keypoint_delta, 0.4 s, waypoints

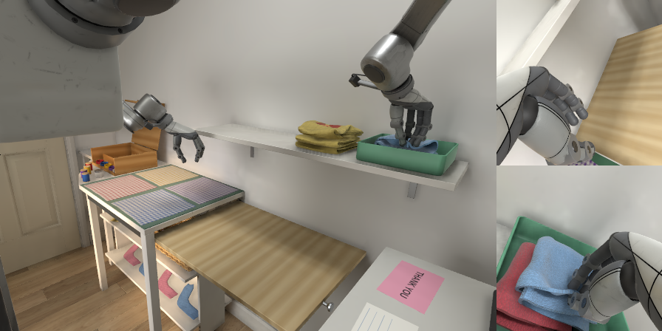R 402 138 711, 14 98 10, 88 -17 43, 0, tips 18 45 132, 25 62 135, 6 59 134, -11 57 131. L -211 287 1033, 12 98 13, -99 13 -10, 31, tips 15 -27 135, 25 -74 135, 7 -74 135, -11 -75 132. Base. Camera 1299, 1 29 96, 100 -2 0

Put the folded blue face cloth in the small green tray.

R509488498491501496491502498t501515494i498489496m500495498r500499500 L500500500495500499504499500t500500500i500500500m500500500 B500500500
